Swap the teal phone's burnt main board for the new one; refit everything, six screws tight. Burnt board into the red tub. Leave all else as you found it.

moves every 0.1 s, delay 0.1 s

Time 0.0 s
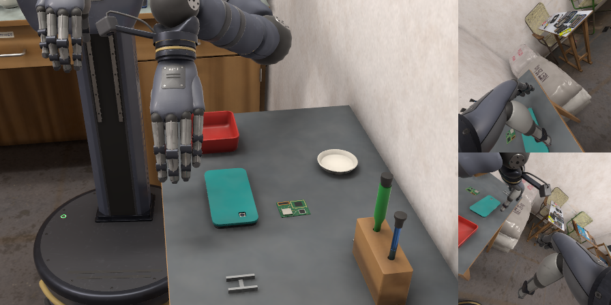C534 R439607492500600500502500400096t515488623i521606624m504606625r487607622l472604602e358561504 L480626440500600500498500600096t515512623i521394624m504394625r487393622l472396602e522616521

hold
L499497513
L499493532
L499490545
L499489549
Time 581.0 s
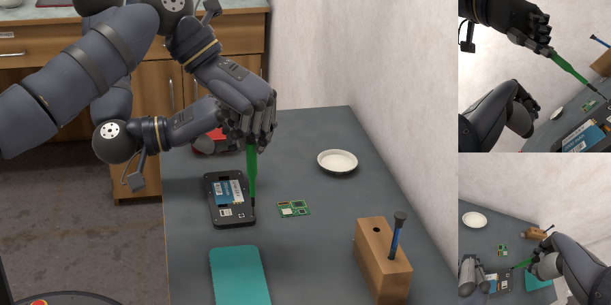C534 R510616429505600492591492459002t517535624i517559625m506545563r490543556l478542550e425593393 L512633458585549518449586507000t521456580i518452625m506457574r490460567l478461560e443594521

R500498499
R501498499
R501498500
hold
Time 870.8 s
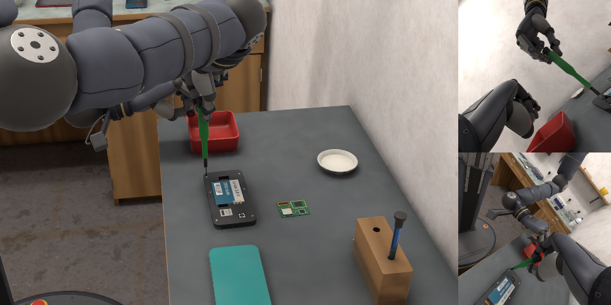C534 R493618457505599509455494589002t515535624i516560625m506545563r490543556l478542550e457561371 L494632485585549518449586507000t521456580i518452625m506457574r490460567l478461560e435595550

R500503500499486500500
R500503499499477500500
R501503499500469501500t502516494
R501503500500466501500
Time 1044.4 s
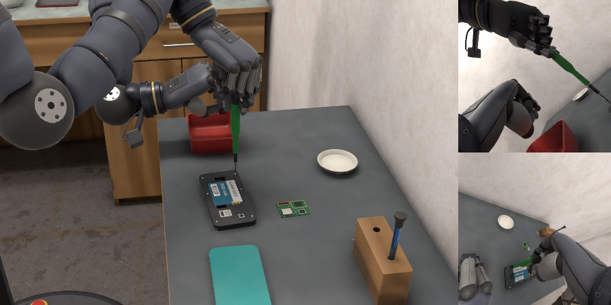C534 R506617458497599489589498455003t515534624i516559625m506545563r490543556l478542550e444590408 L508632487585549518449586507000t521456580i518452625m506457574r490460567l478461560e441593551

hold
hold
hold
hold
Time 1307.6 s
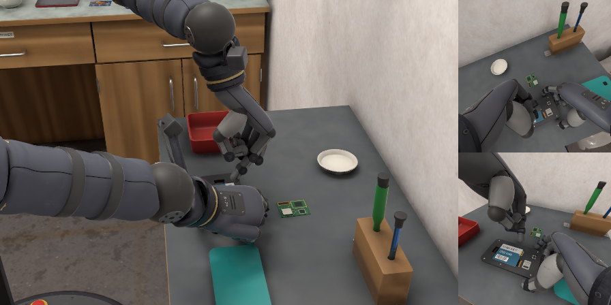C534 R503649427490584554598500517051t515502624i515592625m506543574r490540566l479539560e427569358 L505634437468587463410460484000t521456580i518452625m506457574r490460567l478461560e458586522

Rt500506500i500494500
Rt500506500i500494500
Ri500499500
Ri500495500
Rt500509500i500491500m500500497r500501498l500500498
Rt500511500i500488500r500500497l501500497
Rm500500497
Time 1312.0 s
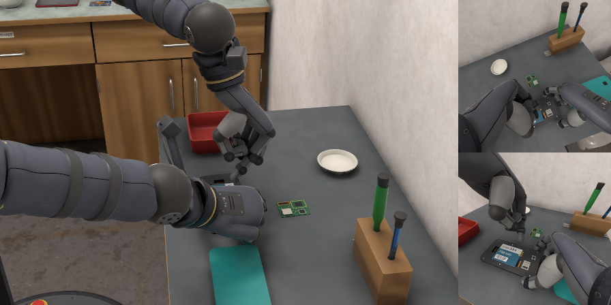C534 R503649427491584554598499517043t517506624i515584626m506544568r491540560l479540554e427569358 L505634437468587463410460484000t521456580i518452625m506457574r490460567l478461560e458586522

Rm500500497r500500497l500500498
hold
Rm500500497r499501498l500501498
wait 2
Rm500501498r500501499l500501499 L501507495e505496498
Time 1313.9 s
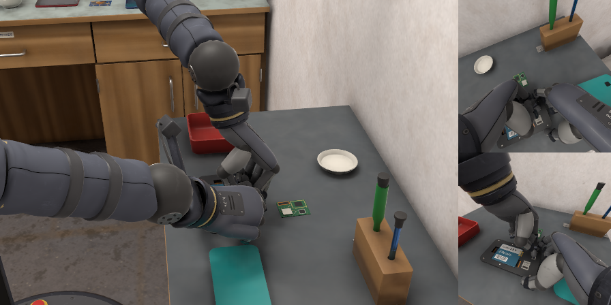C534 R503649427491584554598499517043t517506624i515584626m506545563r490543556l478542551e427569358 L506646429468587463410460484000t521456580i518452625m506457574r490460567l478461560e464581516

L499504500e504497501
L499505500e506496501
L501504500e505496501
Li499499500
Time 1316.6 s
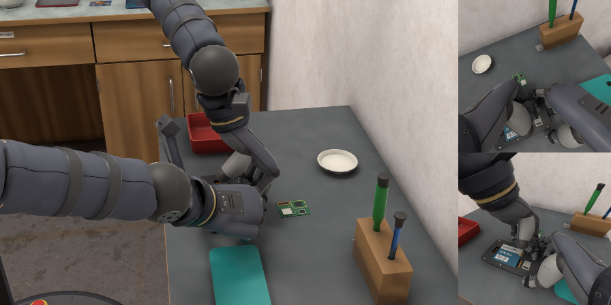C534 R503649427492584554598499517042t515507625i513583625m506545563r490543556l478542551e427569358 L507647429468587463410460484000t521456580i518455623m506457574r490460567l478461560e467578516

hold
Li498492503
Li498491503
hold
Li498491503
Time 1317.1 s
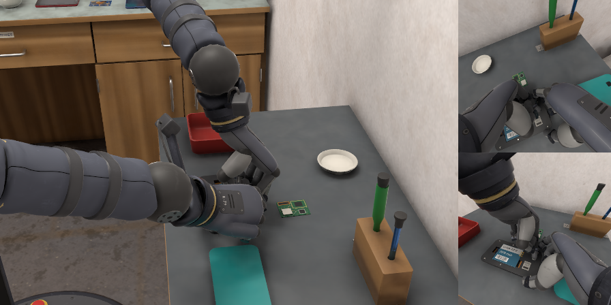C534 R503649427491584553598499517042t515507625i513583625m506545563r490543556l478542551e427569358 L507647429468587463410460484000t521456580i518454624m506457574r490460567l478461560e467578516

R501499499 L499505500i498490503e502498500
Li498489503e503498500
hold
R501499500
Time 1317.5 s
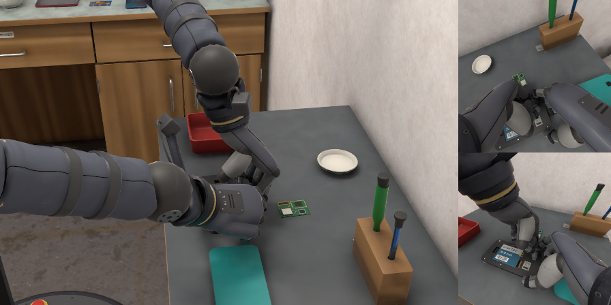C534 R503649427491584554598499517042t515507625i513583625m506545563r490543556l478542551e427569358 L507647429468587463410460484000t521456580i518454624m506457574r490460567l478461560e468577516

Li498488503
Rt500536493i505467493
Rt500528494i504475494 Li498488503
R499502500t499525496i503479496m500499500l500500501
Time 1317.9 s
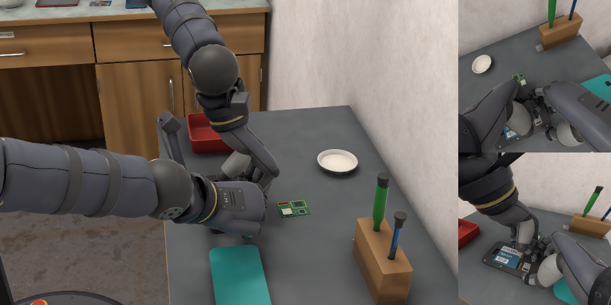C534 R504647427492584554599499517033t517513625i515576625m506545563r490543556l478542551e427569358 L506647429468587463410460484000t521456580i517454624m506457574r490460567l478461560e469577516

R499500500t498509500i501495500m500499504r500499502l501499503
R500498500t497491501i500513501m500498510r500498505l501498507 Li498487503
R500496500t497483500i500519500m500500508r500498509l501498505
R501495500t498480499i500522499m500500506 Li497486504
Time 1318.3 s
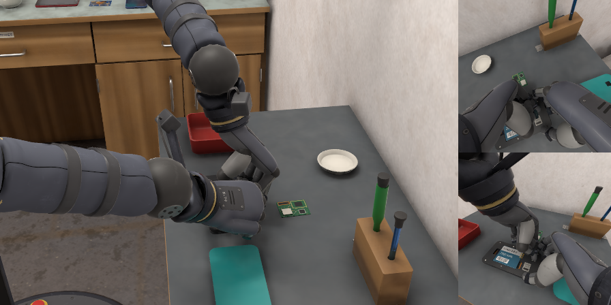C534 R504647427492584554599499517036t516512626i515582626m506543569r490541559l478540555e427568358 L507647429468587463410460484000t521456580i517454624m506457574r490460567l478461560e469577516

Rt499488499i500511499m500500504l500500502
Rt500497499i500502499r500500502
R500501499 Li498488503
Ri500499500l500500502 Li497486504
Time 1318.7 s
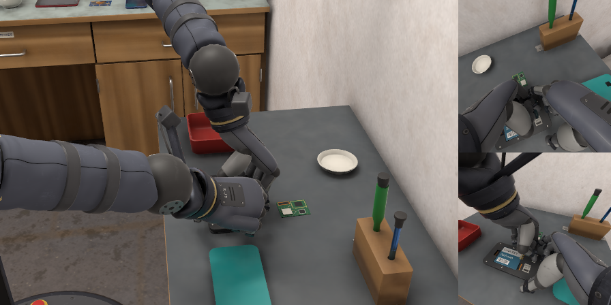C534 R504646427492584554598499517059t515496625i515597625m506544574r490540565l478539558e426568357 L507647429468587463410460484000t521456580i517453624m506457574r490460567l478461560e469577516

Li497487504
Rl501500501
hold
hold
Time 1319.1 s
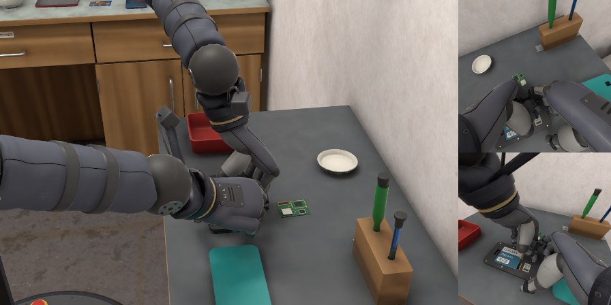C534 R503646427492584554598499517058t515497624i515597625m506544575r490540566l479539559e426568357 L506647429468587463410460484000t521456580i517453624m506457574r490460567l478461560e469577516

R501502500 Li497486503
hold
Li497485503
hold
R501499499 L500505501
R501494496500500501500 L500500501i497484504
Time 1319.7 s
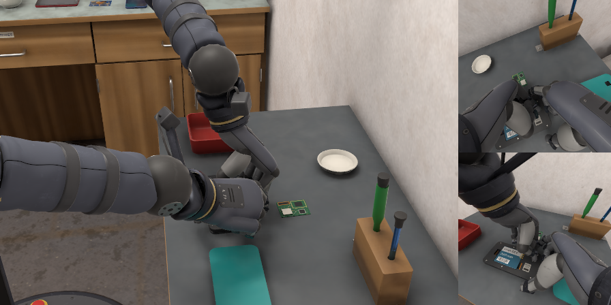C534 R503646427492584554598499517058t515497624i515597625m506544575r490540566l479539559e426568357 L506647429468587463410460484000t521456580i517453624m506457574r490460567l478461560e469577516

R502490493500500502500 L500494502e506495506
R502492494 L500486505500500499500e511491512
L498480509501500497500i498489502e510492517
L494482513501500491500i500504499e504499521
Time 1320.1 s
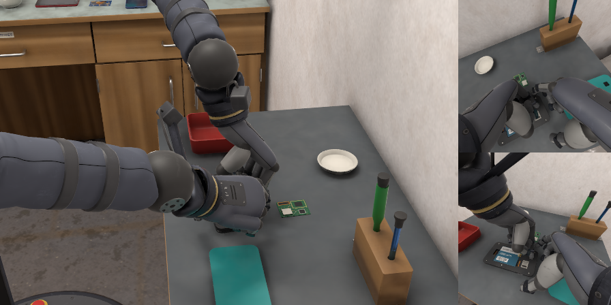C534 R504643425490584554599500517058t515497624i515597625m506544575r490540566l479539559e426566356 L506643430469587463409461484000t521456580i515439628m506457574r490460567l478461560e472575520

L490488517502500486500i501509498
L488492518502500483500i502511498e491511523
L489493517502500482500i501507498
L490495517502500482500i501505499
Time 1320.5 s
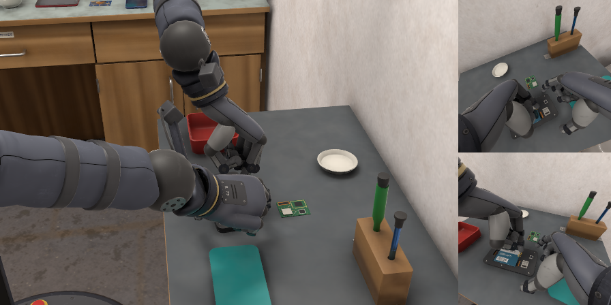C534 R504643425490584554598500517058t515497624i515597625m506544575r490540566l479539559e426566356 L504638436485592465404478483000t521456580i516446626m506457574r490460567l478461560e471577528

L491495516501499484500i501504499
L493497510501499490500
hold
L500500500
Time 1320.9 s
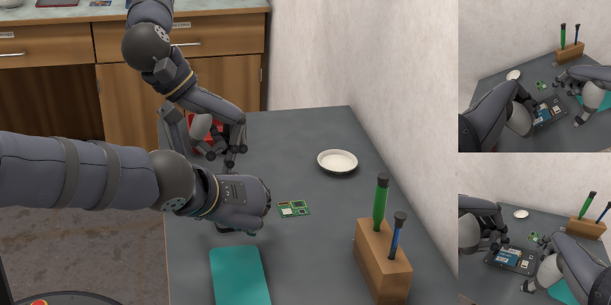C534 R504643425490584554598500517058t515497624i515597625m506544575r490540566l479539559e426566356 L501636443506594466402500482000t521456580i517451625m506457574r490460567l478461560e467580535

hold
hold
Lt500500508i499492502
Lt498509529i497473504
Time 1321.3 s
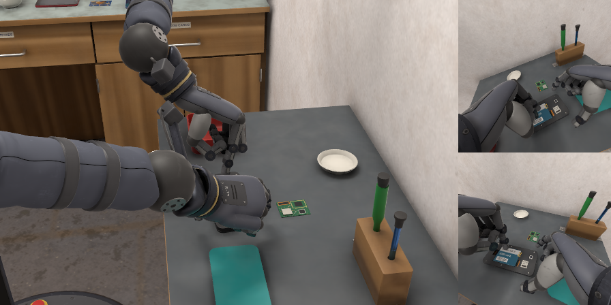C534 R504643425490584554598500517058t515497624i515597625m506544575r490540566l479539559e426566356 L501636443506594467402500482000t521456580i518452625m506457574r490460567l478461560e467580535

Lt496533543i497454502
Lt495551535i499450498l501500500
Lt496547516i500464495
Lt498530500
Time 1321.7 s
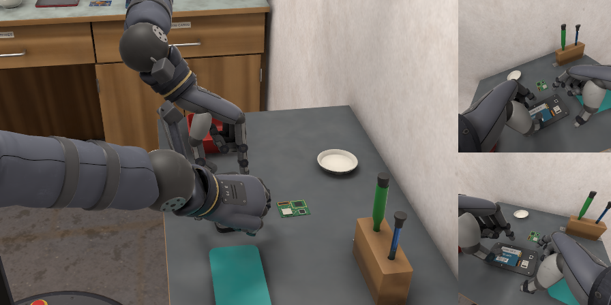C534 R504643425490584554598500517058t515497624i515597625m506544575r490540566l479539559e426566356 L501636443506594467402500482033t517482623i515412628m506457574r490460567l478461560e467580534

hold
hold
Lt500494501i500503501
Lt500491501i500505501
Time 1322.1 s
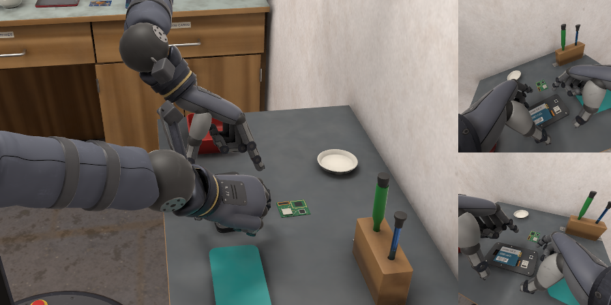C534 R504643425490584554598500517058t515497624i515597625m506544575r490540566l479539559e426566356 L501636443506594467402500482070t515511623i515396624m506457574r490460567l478461560e467580534

hold
Li500504500
Li500500499
Li500498499
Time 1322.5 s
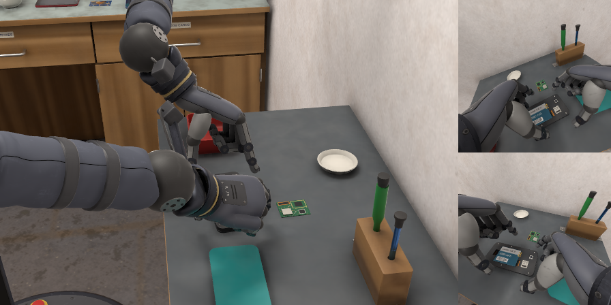C534 R504643425490584554598500517058t515497624i515597625m506544575r490540566l479539559e426566356 L501636443506594467402500482056t515502624i515406627m506457574r490460567l478461560e467580534

hold
Li500496498
hold
Lt500496501i500495499r500500499
Lt500487502i500504501m500500498r500499498l501499498
Lt500501500i500496498m500499500r500499500l501500500
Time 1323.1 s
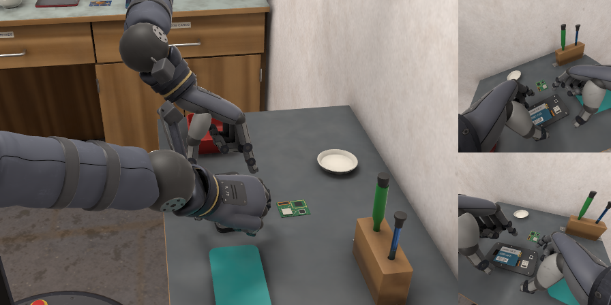C534 R504643425490584554598500517058t515497624i515597625m506544575r490540566l479539559e426566356 L501636443506594467402500482055t515501625i515405627m506457574r490460566l478461560e467580534

Lm500500501
Li500496498m500500501r500500501l500500501
hold
hold
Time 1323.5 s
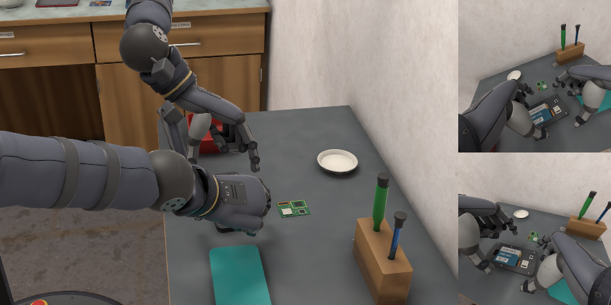C534 R504643425490584554598500517058t515497624i515597625m506544575r490540566l479539559e426566356 L501636443506594467402500482057t515502624i515404625m506456574r490459566l479461560e467580534

R505500501500497500500 L503511497500498500500t500497500i500503500
R510499502500494500500e515497504 L505522493500497500500t500495501i500504501
R509499501500495500500e513497503 L506525492500496500500t500486501i500514501m500500497r500500498l500500498
L506522493499496500500t500495500i500505500m500500499r500500499l500500499
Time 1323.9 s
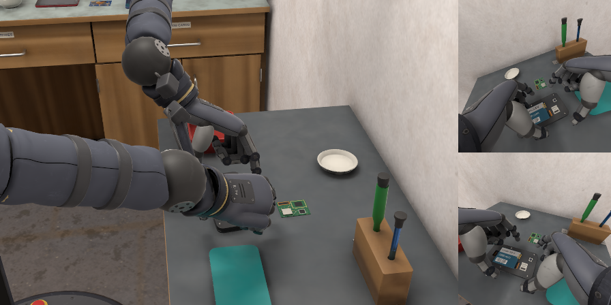C534 R506643425488584553597500522058t515497624i515597625m506544575r490540566l479539559e429565356 L502642441507594467402500479053t515499625i515407626m506456574r490459566l479461560e466582532

L503518496t500487500i500513500m500500498r500500498l500500498
L500512498t500507499i500493499m500500502r500500501l500500501
L499506500
Lt499508499i499491499
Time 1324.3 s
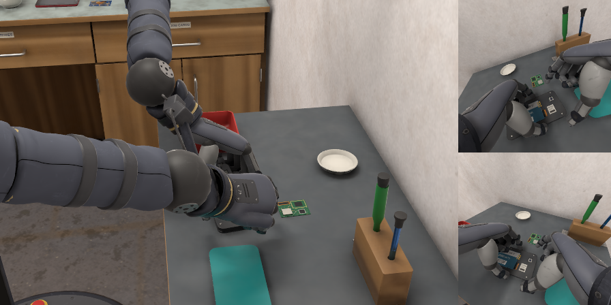C534 R507643425487584553597500523058t515497624i515597625m506544575r490540566l479539559e430565357 L503648439508594466403499476045t516495625i515412626m506456573r490460565l478461559e463583527

Lt499504500i499496500
Lt500501500i500499500
hold
Lt500498500
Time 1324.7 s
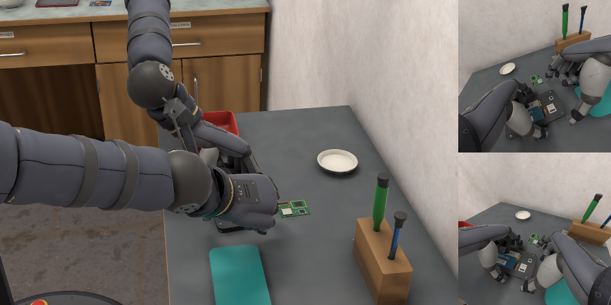C534 R507643425487584553597500523058t515497624i515597625m506544575r490540566l479539559e430565357 L503649439508594466403500476053t515500624i515407626m506456574r490460566l478461560e463584527

R499499501 L500500500t500489501i500510501m500500498r500500498l501500499
R499499501 Lt500499500i500501500m501500500r500501500l501500500
Lt500501500i500499500m500500501
Lt500505499i500495499m500500501r500500501
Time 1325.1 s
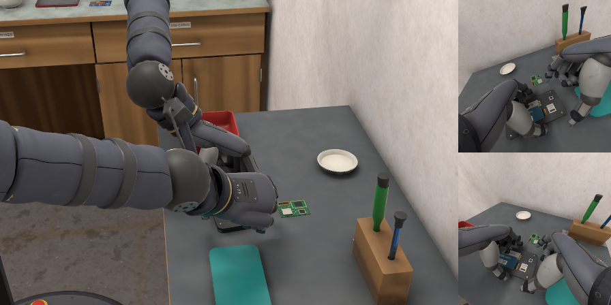C534 R506643426487584553597500523058t515497624i515597625m506544575r490540566l479539559e430565356 L503649439508594466403500476047t515495625i515411626m507456574r490460565l479461559e463584527

Lt500504499
hold
hold
L500500500t500499500
L500501500
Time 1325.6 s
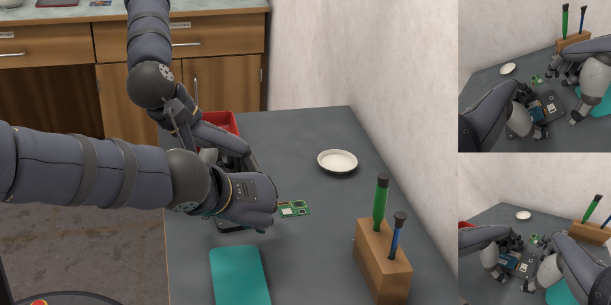C534 R506643426487584553597500523058t515497624i515597625m506544575r490540566l479539559e430565356 L504649439508594466403500476053t515500624i515407625m506456574r490460566l479461560e463584527

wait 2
Li500501500
L500501500t500499501
hold
L500502500
Lt499499500
L500502500
Lt499499500
L500501500
R500500500 L500500500e503498499
hold
